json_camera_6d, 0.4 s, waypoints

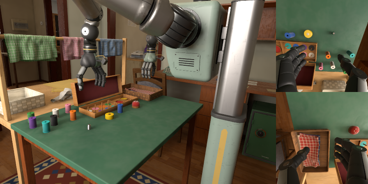R 79 -113 1221, -4 96 26, -52 20 -83, 69, tips 0 -44 145, 23 43 146, 0 43 147, -23 43 146. L -218 -33 848, -5 96 27, -58 19 -79, 90, tips 0 54 145, 23 -53 147, 0 -53 147, -23 -53 147. Base. Camera 389, 4 -96 -27
{"right": {"position": [0.079, -0.113, 1.221], "rotation": [0.851, 0.168, -0.497, -0.523, 0.203, -0.828], "gripper": 0.069, "thumb": [0.000, -0.044, 0.145], "index": [0.023, 0.043, 0.146], "middle": [0.000, 0.043, 0.147], "ring": [-0.023, 0.043, 0.146]}, "left": {"position": [-0.218, -0.033, 0.848], "rotation": [0.813, 0.192, -0.550, -0.580, 0.190, -0.792], "gripper": 0.090, "thumb": [0.000, 0.054, 0.145], "index": [0.023, -0.053, 0.147], "middle": [0.000, -0.053, 0.147], "ring": [-0.023, -0.053, 0.147]}, "base": [0.000, 0.000, 0.000]}

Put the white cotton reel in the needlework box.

{"right": {"position": [0.078, -0.113, 1.221], "rotation": [0.851, 0.167, -0.497, -0.523, 0.203, -0.828], "gripper": 0.070, "thumb": [0.000, -0.044, 0.145], "index": [0.023, 0.043, 0.146], "middle": [0.000, 0.043, 0.147], "ring": [-0.023, 0.043, 0.146]}, "left": {"position": [-0.290, -0.023, 0.846], "rotation": [0.809, 0.192, -0.556, -0.587, 0.196, -0.786], "gripper": 0.079, "thumb": [0.000, 0.049, 0.145], "index": [0.023, -0.047, 0.147], "middle": [0.000, -0.047, 0.147], "ring": [-0.023, -0.047, 0.147]}, "base": [0.000, 0.000, 0.000]}
